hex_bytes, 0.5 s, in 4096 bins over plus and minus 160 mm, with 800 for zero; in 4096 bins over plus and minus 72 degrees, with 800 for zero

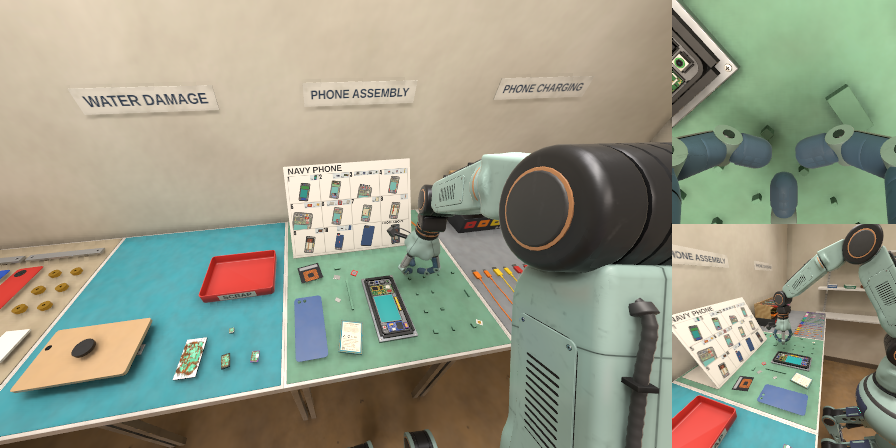R 237 544 437, -1 100 -1, 87 1 50, 18, tips 0 -17 133, 15 8 132, -14 8 132. Base. Camera 576, 0 64 77, 100 0 0

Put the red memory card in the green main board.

A60CA77FA7FB8035F9DEF800800800800800800800800800800800800
